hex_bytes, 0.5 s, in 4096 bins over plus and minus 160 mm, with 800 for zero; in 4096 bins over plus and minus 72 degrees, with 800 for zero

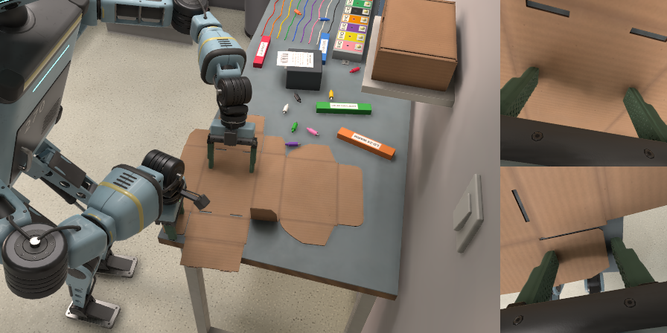R -178 946 650, 1 100 5, -15 5 -99, 62. L -47 943 833, -5 93 -38, 99 0 -14, 100. Base. Camera 1760, 0 75 66, 100 0 0

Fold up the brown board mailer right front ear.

8077A87B6800800800746800800800800800800174800800800
